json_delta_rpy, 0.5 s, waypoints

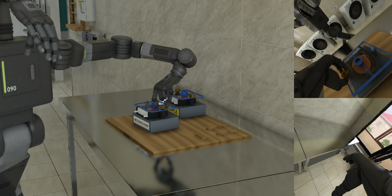R 462 -198 451, 0 0 -100, 100 0 0, 96, tips 15 -12 123, 21 106 124, 4 106 125, -13 107 122, -28 104 102. L 256 567 122, 0 0 -100, 52 85 0, 19, tips 15 -30 124, 25 -64 125, 6 -64 125, -10 -43 56, -22 -41 51. Camera 1436 -937 616, -63 74 -23, 77 64 -2

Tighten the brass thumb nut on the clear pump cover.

{"right": {"position": {"x": -0.1, "y": 0.3, "z": 0.0}, "rotation": {"roll": 0.1, "pitch": -0.3, "yaw": 0.0}}, "left": {"position": {"x": -0.5, "y": 0.3, "z": -0.6}, "rotation": {"roll": 0.3, "pitch": -0.2, "yaw": 61.2}, "grip": 0.26, "thumb": {"thumb_x": 0.0, "thumb_y": 2.9, "thumb_z": 0.0}, "index": {"index_x": -1.0, "index_y": -2.0, "index_z": 0.0}, "middle": {"middle_x": 0.0, "middle_y": -3.0, "middle_z": -0.3}, "ring": {"ring_x": -0.1, "ring_y": -0.3, "ring_z": -0.2}, "little": {"little_x": 0.8, "little_y": 0.9, "little_z": 0.8}}}
